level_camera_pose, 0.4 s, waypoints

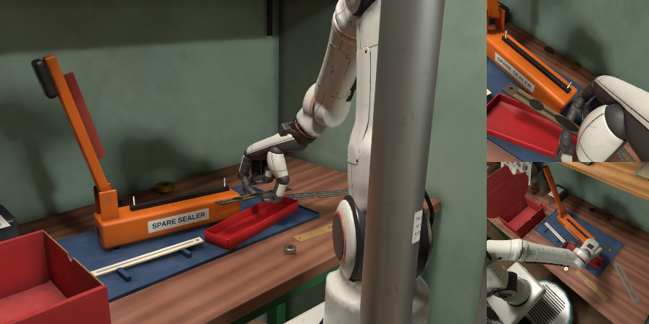R 33 442 1085, -14 99 -7, -70 -4 71, 6, tips 25 47 154, 26 84 156, 9 64 89, -14 61 79, -31 59 72. Camera 507, 0 30 95, 100 1 0
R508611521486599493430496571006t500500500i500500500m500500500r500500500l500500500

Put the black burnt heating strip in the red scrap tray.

R508611521487599493430496571000t501511496i501491496r499500500l501500500
